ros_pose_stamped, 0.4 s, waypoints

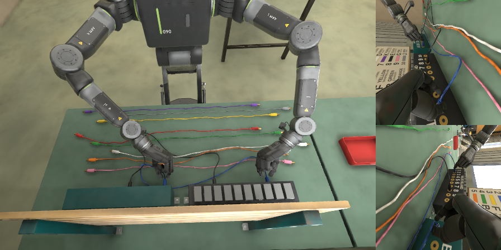R 623 -73 59, 72 1 -69, -1 100 1, 3, tips 15 34 124, 16 59 126, 7 44 74, -10 40 66, -22 39 59. L 635 323 61, 72 -4 -69, 4 100 -2, 9, tips 15 -29 124, 15 -64 125, 7 -43 74, -10 -40 66, -21 -39 60. Base. Camera 832 32 809, -50 -1 -87, 4 100 -3
right_pose: {position: {x: 0.6231, y: -0.0735, z: 0.0592}, orientation: {x: 0.000, y: 0.920, z: 0.007, w: 0.393}}
right_gripper: {position: 0.0028}
right_thumb: {thumb_x: 0.0153, thumb_y: 0.0336, thumb_z: 0.1244}
right_index: {index_x: 0.0161, index_y: 0.0592, index_z: 0.1256}
right_middle: {middle_x: 0.0066, middle_y: 0.0436, middle_z: 0.0737}
right_ring: {ring_x: -0.0102, ring_y: 0.0402, ring_z: 0.0656}
right_little: {little_x: -0.0218, little_y: 0.0391, little_z: 0.0590}
left_pose: {position: {x: 0.6353, y: 0.3230, z: 0.0613}, orientation: {x: 0.012, y: 0.920, z: -0.017, w: 0.392}}
left_gripper: {position: 0.0091}
left_thumb: {thumb_x: 0.0149, thumb_y: -0.0293, thumb_z: 0.1242}
left_index: {index_x: 0.0154, index_y: -0.0637, index_z: 0.1251}
left_middle: {middle_x: 0.0065, middle_y: -0.0431, middle_z: 0.0744}
left_ring: {ring_x: -0.0096, ring_y: -0.0400, ring_z: 0.0660}
left_little: {little_x: -0.0212, little_y: -0.0390, little_z: 0.0598}
base: {forward: 0.0000, left: 0.0000, turn_left: 0.000}

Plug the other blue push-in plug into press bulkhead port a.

right_pose: {position: {x: 0.6275, y: -0.0730, z: 0.0587}, orientation: {x: -0.001, y: 0.920, z: 0.007, w: 0.392}}
right_gripper: {position: 0.0000}
right_thumb: {thumb_x: 0.0150, thumb_y: 0.0409, thumb_z: 0.1245}
right_index: {index_x: 0.0171, index_y: 0.0505, index_z: 0.1253}
right_middle: {middle_x: 0.0065, middle_y: 0.0438, middle_z: 0.0742}
right_ring: {ring_x: -0.0102, ring_y: 0.0401, ring_z: 0.0661}
right_little: {little_x: -0.0213, little_y: 0.0393, little_z: 0.0586}
left_pose: {position: {x: 0.6360, y: 0.3233, z: 0.0603}, orientation: {x: 0.012, y: 0.920, z: -0.017, w: 0.391}}
left_gripper: {position: 0.0090}
left_thumb: {thumb_x: 0.0148, thumb_y: -0.0287, thumb_z: 0.1243}
left_index: {index_x: 0.0147, index_y: -0.0643, index_z: 0.1249}
left_middle: {middle_x: 0.0065, middle_y: -0.0431, middle_z: 0.0745}
left_ring: {ring_x: -0.0096, ring_y: -0.0403, ring_z: 0.0655}
left_little: {little_x: -0.0210, little_y: -0.0391, little_z: 0.0599}
